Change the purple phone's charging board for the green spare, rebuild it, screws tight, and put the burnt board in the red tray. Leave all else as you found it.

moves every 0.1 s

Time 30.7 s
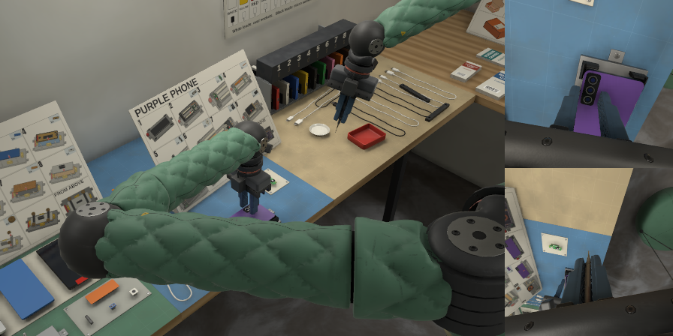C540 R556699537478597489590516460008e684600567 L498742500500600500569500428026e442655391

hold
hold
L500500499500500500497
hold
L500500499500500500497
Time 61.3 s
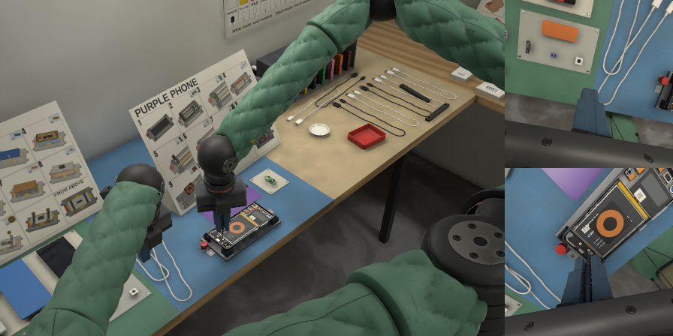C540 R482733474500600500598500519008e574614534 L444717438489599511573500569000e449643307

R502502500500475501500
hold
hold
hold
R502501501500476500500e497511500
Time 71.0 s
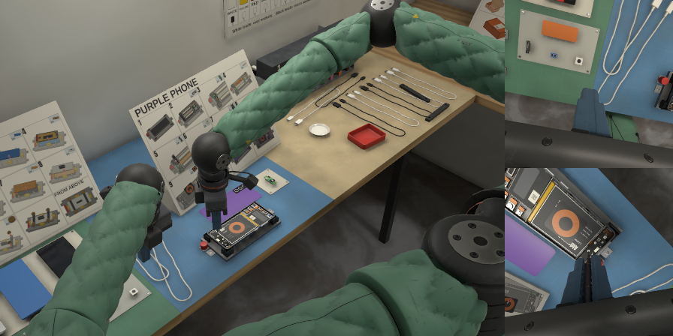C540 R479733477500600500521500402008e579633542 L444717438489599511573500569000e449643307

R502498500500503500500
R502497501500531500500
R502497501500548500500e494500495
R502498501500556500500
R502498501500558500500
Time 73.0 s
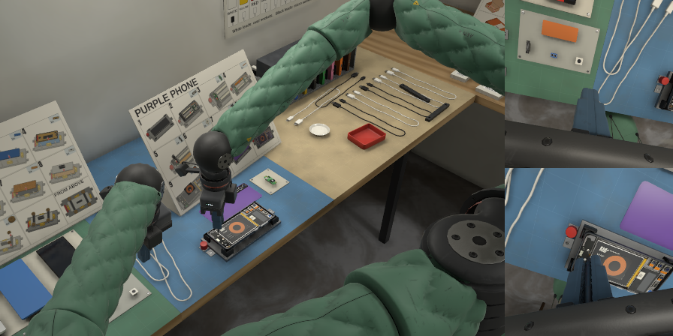C540 R480733477500600500529500596008e576621538 L443717438489599511573500569000e449643307

R501498499500558501500e491496491
R501498499500557500500
R500498499500558500500
R500498499500558500500e491496490
R501498500500558500500
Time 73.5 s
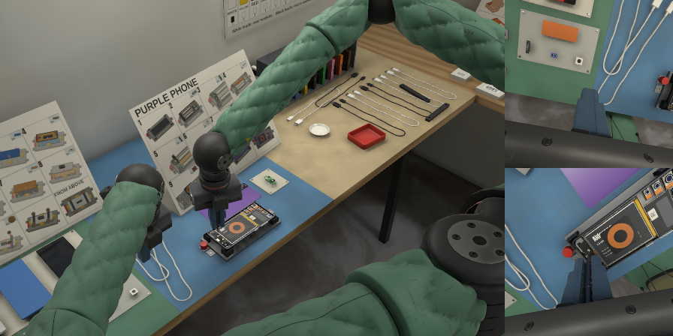C540 R479733477500600500597500524008e574615535 L443717438489599511573500569000e449643307

R501498500500559500500e490493488
R501499500500553500500
R501500500500527500500
R502503500500497500500
R502502500500476500500
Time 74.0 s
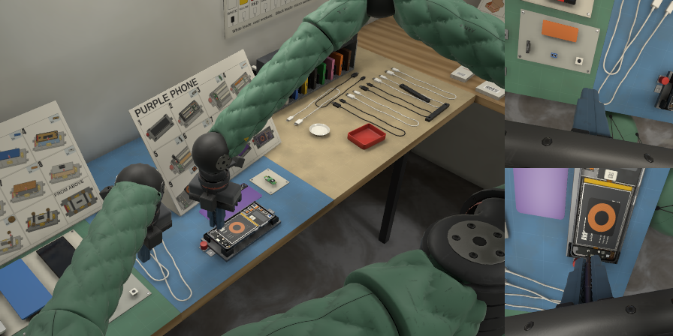C540 R479733477500600500593500463008e572611532 L444717437489599511573500569000e449643307

R502502500500466500500
R502502500500461500500
R502502500500459500500
R502502500500460500500
R502502500500463500500
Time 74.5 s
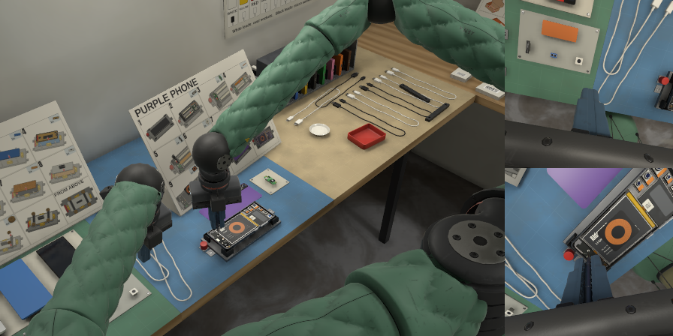C540 R479733477500600501596500527008e574616534 L444717438489599511573500569000e449643307

R502502500499476500500e498513501
R502502500499490500500
hold
hold
hold
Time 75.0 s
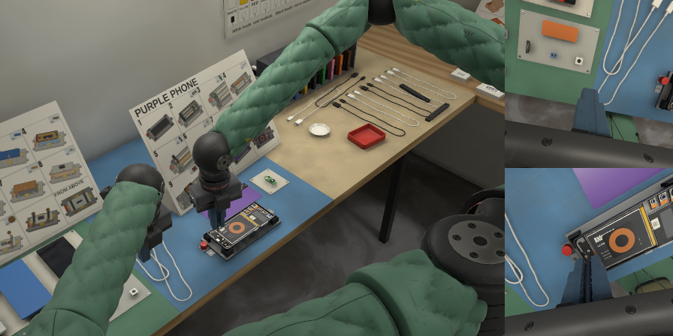C540 R479733477500600500589500546008e574616535 L444717438489599511573500569000e449643307

R502502500500495500500
R502502500500476500500
R502502501500455500500
R502502501499444500500
R502502501499441500500
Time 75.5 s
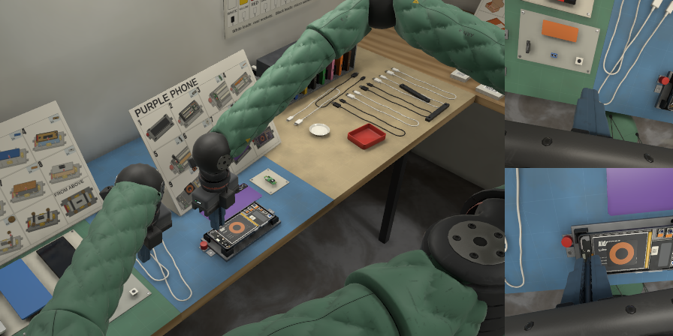C540 R479733477500600500554500584008e576620537 L444717437489599511573500569000e449643307

R502502501500441501500e499516502
R502502501500441501500
R502502501500441500500
R502502501500441500500
R501502501500441500500
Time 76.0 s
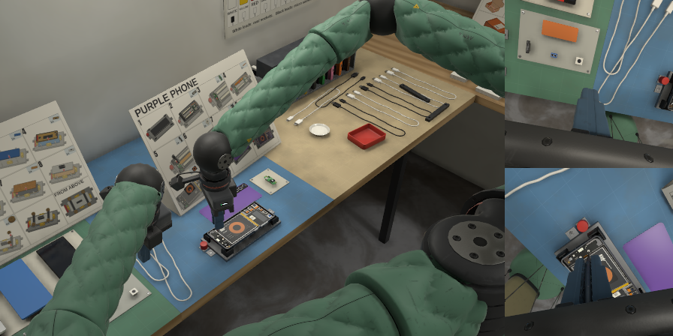C540 R479733477500600500454500589008e577625539 L443717437489599511573500569000e449643307

R501502501500442500500e498514500
R501502500500441500500
R501502500500441500500
R501502500501441500500
R501502500500441500500e496513498
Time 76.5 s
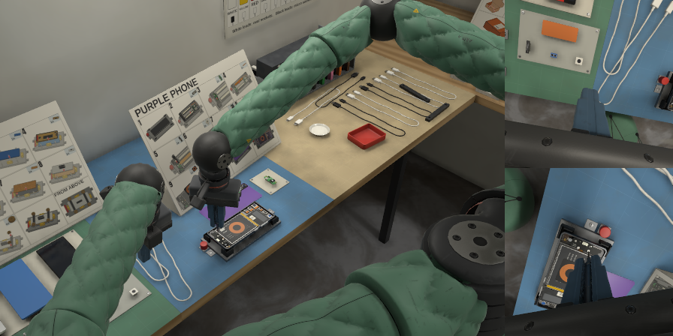C540 R479733477500600500400500506008e578629541 L444717438489599511573500569000e449643307

R501502500500441500500
R501502500500441500500
R501502500500440500500
R501502500500440500500e497511498
R501502500500442500500
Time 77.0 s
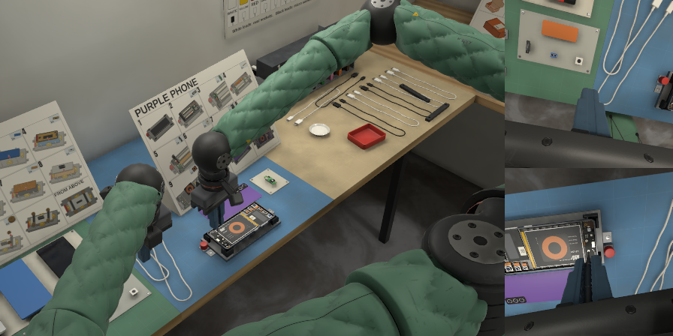C540 R479733477500600500444500417008e579631541 L444717438489599511573500569000e449643307

R501502499500441500500
R502502499500440500500
R502501499500447500500
R502500500500472500500
R502498500500501500500e495503496
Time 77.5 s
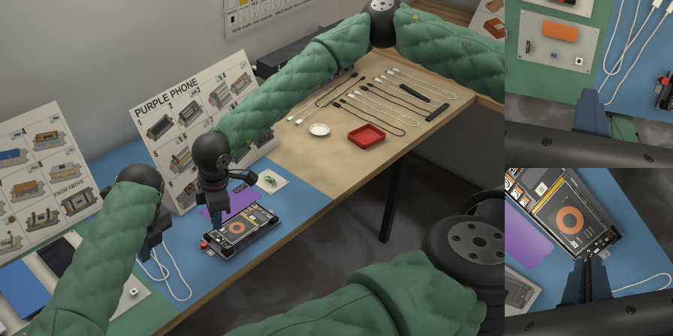C540 R479733477500600500527500404008e579634542 L443717438489599511573500569000e449643307

R502497501500530500500e495501496
R502497501500548500500
R502498501500556501500e494501495
R502498501500558501500
R501498501500558500500
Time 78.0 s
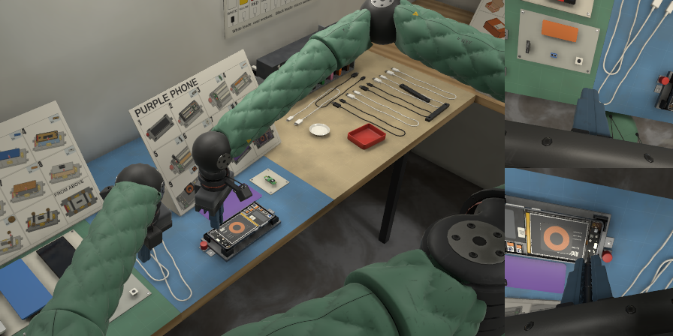C540 R479733477500600500451500413008e579631541 L444717438489599511573500569000e449643307

R502498500500558500500
R502499500500559500500e493499494
R502499500500558501500
R502498500500558501500
R503498499500557501500
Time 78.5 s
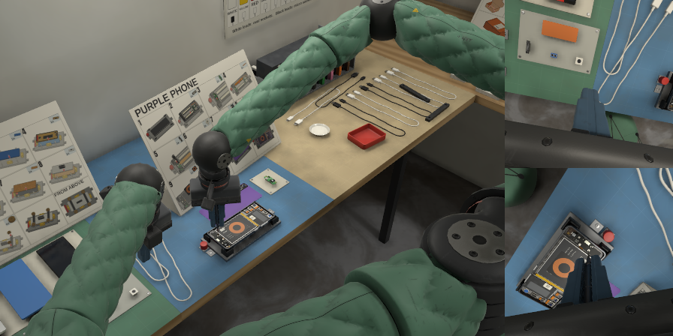C540 R479733478500600500400500499008e578628541 L444717438489599511573500569000e449643307

R502498500500558500500e495499495
R502499500500559500500
R502498499500558500500
R503498499500558501500e494496494
R502498499500557501500
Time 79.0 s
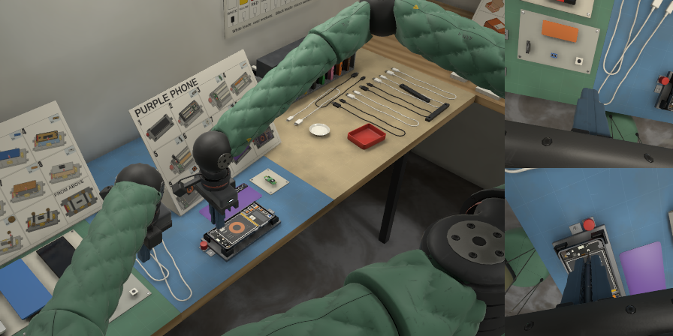C540 R480733477500600500448500585008e577624539 L443717438489599511573500569000e449643307

R502498499500559500500
R502499499499557500500
R501499499500559500500e492496492
R501498499500559500500
R501498499500558500500
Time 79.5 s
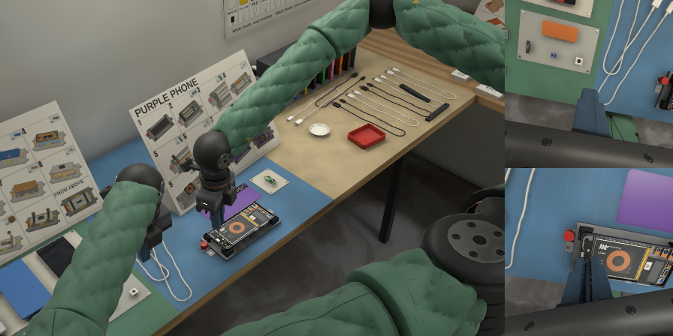C540 R479733477500600500548500588008e576619537 L443717438489599511573500569000e449643307

R501499499500557500500
R501498499500558500500e491495490
R501498499500558500500
R500498500500558500500
R500498500500558500500
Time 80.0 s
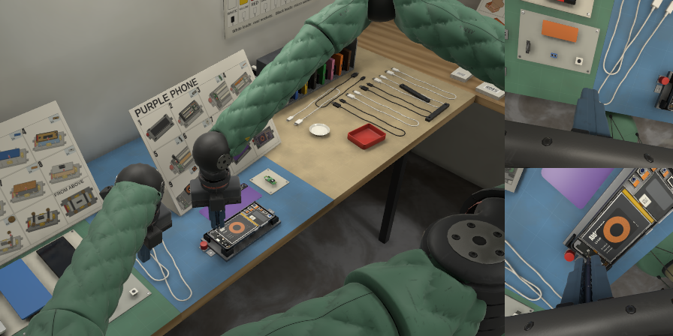C540 R479733477500600500600500503008e574613534 L443717437489599511573500569000e449643307

R501498500500552500500e490491487
R501500500500526500500
R502502500501498500500
R502502500500477500500
R502502500500466500500
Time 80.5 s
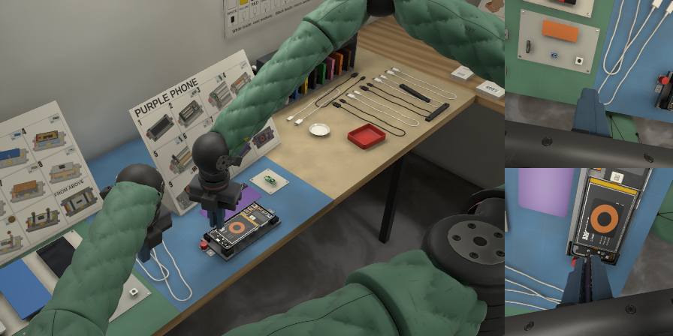C540 R479733477500600501596500472008e572610531 L444717437489599511573500569000e449643307

R502502500500461500500
R502502500500460500500
R502502500500460500500
R502502501500463500500
R502502500500476501500
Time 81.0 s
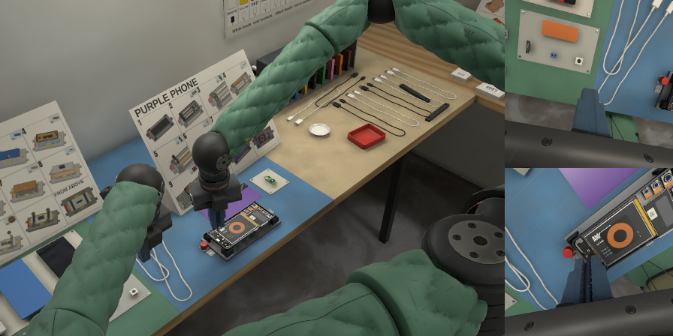C540 R479733477501600500592499539008e574616534 L444717438489599511573500569000e449643307

R502502500500490501500
R502502500
hold
hold
R502502500500496500500
R502502500500476500500
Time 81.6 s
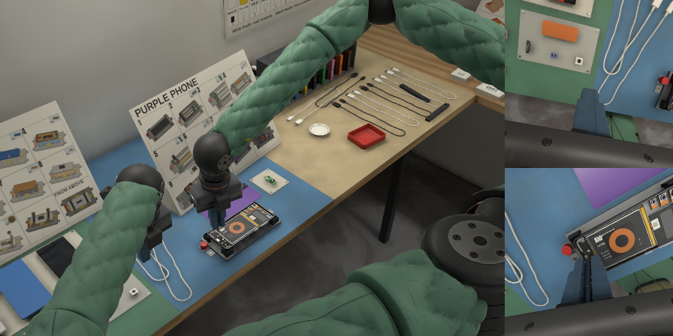C540 R479733477500600501588500548008e574616535 L444717437489599511573500569000e449643307

R502502501500455500500
R502502501499445500500
R502502501500442500500e499519503
R502502501500441500500
R502502501500441500500
